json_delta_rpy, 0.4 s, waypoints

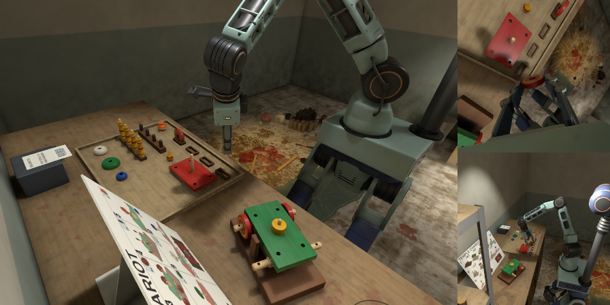R 383 -237 147, -30 -26 -92, -57 -72 39, 54. Base. Camera 813 230 535, -57 -60 -56, -75 66 4

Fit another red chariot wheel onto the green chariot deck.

{"arm": {"position": {"x": 0.0, "y": 95.2, "z": 15.2}, "rotation": {"roll": -11.3, "pitch": 4.3, "yaw": -20.8}, "grip": 0.32}}
